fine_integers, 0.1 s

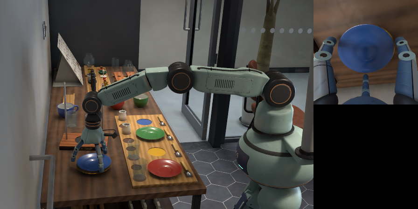R 687 -33 37, 0 0 -100, 55 83 0, 142, tips 0 -82 147, 71 41 147, -71 41 147. Base. Camera 588 1339 834, -10 -92 -37, -99 9 5
68735,-3329,3708,-9037,-30087,68,14210,0,-8212,14664,7076,4133,14729,-7099,4083,14676,0,0,0

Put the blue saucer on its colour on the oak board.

68740,-3326,2708,-9051,-30117,26,12824,0,-6912,14664,6076,3533,14629,-6099,3483,14676,-9,-2,0
